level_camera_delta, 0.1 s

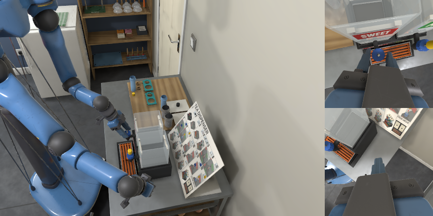R -27 994 537, 31 82 48, 84 0 -54, 0. L -164 1026 861, 49 87 -8, -15 0 -99, 44. Base. Camera 1194, 2 70 72, 100 -3 0

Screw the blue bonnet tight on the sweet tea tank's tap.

R500500500500500500501 L501500498500459500500 B500500500
